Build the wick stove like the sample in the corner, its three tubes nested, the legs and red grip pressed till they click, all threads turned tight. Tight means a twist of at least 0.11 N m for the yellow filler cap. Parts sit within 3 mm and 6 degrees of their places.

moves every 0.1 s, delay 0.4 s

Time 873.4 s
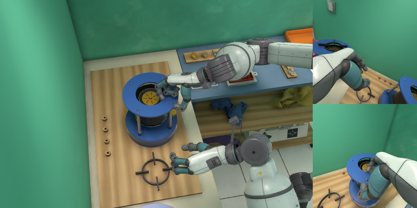C554 R510749434466588468419490558027t526526634i525591636m509556578e615761515 L518741376447564556572499569029t522467653i530417655m506417655e608766276

R518459497501492498500i497507510m500500507e489479505
R524458489502486497500t496497506i499504506m500500507e489477506
R527458485502483497500t498500501m500500506e487477503
R527460480502482497500t499500500m500499506e484479498
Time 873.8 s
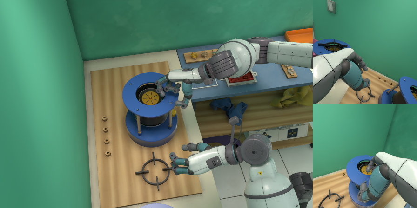C554 R512741436466588467419490557032t525522637i524595639m509555580e612757515 L518741376447564556572499569029t522467653i530417655m506417655e608766276

R521469472502483497500t501499500m500499505
R513480464502485497500
R503500460501488497500
R496518462501491498500
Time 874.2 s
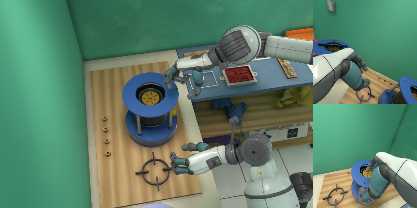C554 R524722429478591464407492537039t521518645i522600647m509555590e607748517 L518741376447564556572499569029t522467653i530417655m506417655e608766276

R491535472501492498500
R489545482500493499500
R488552487500494499500
R488554488500494499500e516522500
